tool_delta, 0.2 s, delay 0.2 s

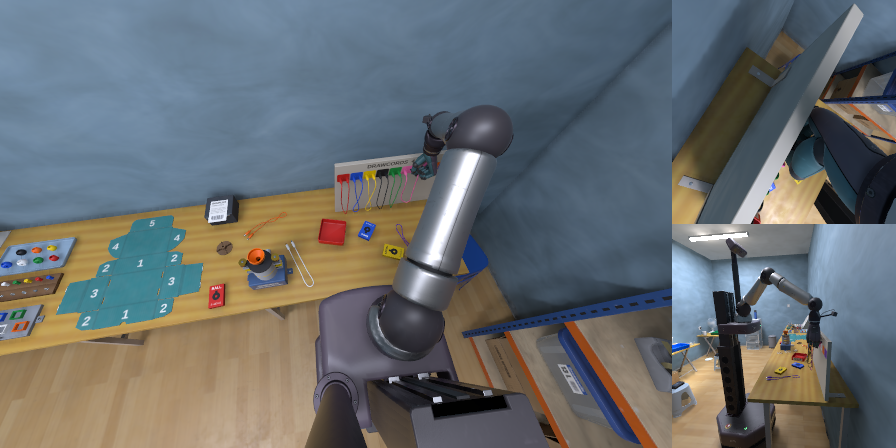R 302 674 632, -58 82 -6, 81 58 5, 0, tips 18 55 93, 20 47 107, 7 44 63, -10 43 56, -22 42 51. Base. Camera 901, 0 86 51, 100 0 0

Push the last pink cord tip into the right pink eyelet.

R492501489500500500510t499475514i498519501m499499512r500498507l502498507 B500500500
